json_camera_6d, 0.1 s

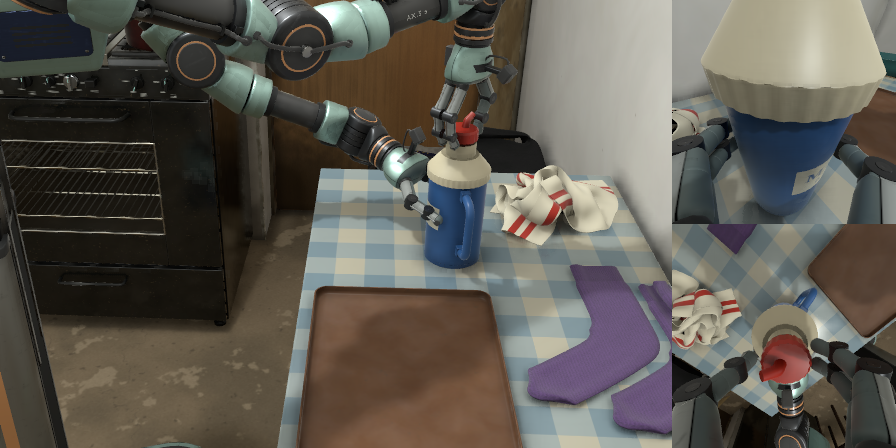R 205 -148 1279, -2 87 49, -72 33 -61, 58, tips 0 -38 145, 12 37 146, -12 37 146. L 201 -30 1350, 69 59 -42, -69 36 -63, 88, tips 0 55 145, 12 -50 147, -12 -51 147. Base. Camera 741, 0 -87 -50
{"right": {"position": [0.205, -0.148, 1.279], "rotation": [0.694, 0.365, -0.620, -0.720, 0.333, -0.609], "gripper": 0.058, "thumb": [0.000, -0.038, 0.145], "index": [0.012, 0.037, 0.146], "middle": [-0.012, 0.037, 0.146]}, "left": {"position": [0.201, -0.030, 1.350], "rotation": [0.214, -0.724, -0.656, -0.690, 0.363, -0.626], "gripper": 0.088, "thumb": [0.000, 0.055, 0.145], "index": [0.012, -0.050, 0.147], "middle": [-0.012, -0.051, 0.147]}, "base": [0.000, 0.000, 0.000]}

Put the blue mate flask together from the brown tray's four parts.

{"right": {"position": [0.205, -0.149, 1.280], "rotation": [0.906, 0.219, -0.363, -0.423, 0.438, -0.793], "gripper": 0.059, "thumb": [0.000, -0.038, 0.146], "index": [0.012, 0.037, 0.146], "middle": [-0.012, 0.038, 0.147]}, "left": {"position": [0.201, -0.030, 1.351], "rotation": [0.214, -0.725, -0.655, -0.689, 0.363, -0.627], "gripper": 0.073, "thumb": [0.000, 0.023, 0.143], "index": [0.012, -0.023, 0.144], "middle": [-0.012, -0.024, 0.145]}, "base": [0.000, 0.000, 0.000]}
